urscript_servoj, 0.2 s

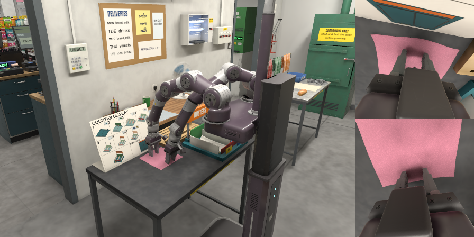R joints -55 67 44 38 -27 26 79, 374 179 16, 24 0 -97, -1 -100 0, 40. L joints -1 70 32 51 0 26 1, 514 180 13, 1 0 -100, -1 -100 0, 40. Torso joints 854. Base. Camera -550 1170 832, 61 -70 -37, -76 -65 -1
servoj([-0.9553, 1.1770, 0.7636, 0.6612, -0.4675, 0.4451, 1.3792]) # right
rq_move(147) # right
servoj([-0.0218, 1.2297, 0.5532, 0.8877, -0.0061, 0.4610, 0.0184]) # left
rq_move(146) # left
set_torso([0.854])
set_base([0.000, 0.000, 0.0000])

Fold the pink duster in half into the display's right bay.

servoj([-0.9559, 1.1896, 0.7570, 0.6530, -0.4648, 0.4502, 1.3851]) # right
rq_move(169) # right
servoj([-0.0213, 1.2361, 0.5508, 0.8833, -0.0041, 0.4622, 0.0074]) # left
rq_move(173) # left
set_base([0.000, 0.000, -0.0001])
